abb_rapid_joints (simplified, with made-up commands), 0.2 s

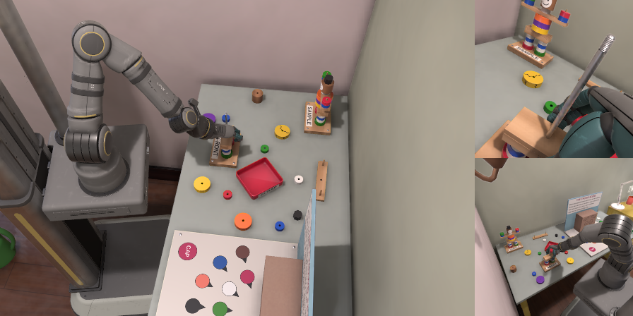R joints -82 32 -68 142 -44 -28 96, 428 130 844, 8 37 -93, 98 -18 1, 45, tips 13 10 104, 18 68 105, 3 68 106. Torso joints 508. Base. Camera 399 -717 1961, 4 56 -83, 100 -8 -1
MoveAbsJ [-82.0,31.8,-67.6,141.7,-44.2,-28.5,96.3], v10, fine, tool0;
g_MoveTo 45.2;
Set_thumb [13.0,10.2,104.3];
Set_index [17.8,68.2,105.5];
Set_middle [3.3,67.8,105.8];
Set_torso [508.1];
Set_base [0.0,0.0,0.0];

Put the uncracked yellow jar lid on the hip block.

MoveAbsJ [-85.4,25.2,-71.5,141.8,-48.8,-22.6,96.6], v150, fine, tool0;
g_MoveTo 44.8;
Set_thumb [13.1,9.9,104.3];
Set_index [17.7,69.3,105.5];
Set_middle [3.5,69.6,105.2];
Set_base [0.0,0.1,0.0];
